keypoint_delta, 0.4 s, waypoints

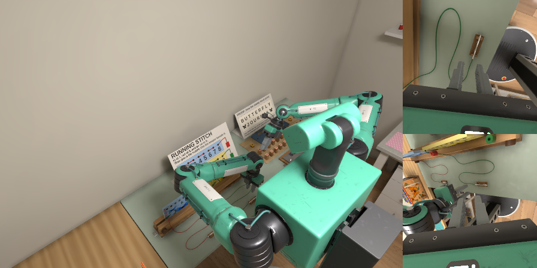R 276 1009 1013, -44 82 -37, 63 58 52, 18. L 201 1167 875, 0 100 -1, 72 0 -69, 22. Base. Camera 1279, -3 66 75, 100 5 0

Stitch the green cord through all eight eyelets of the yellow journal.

R506528508493490497491494495 L536540514496500497504500503 B500500500
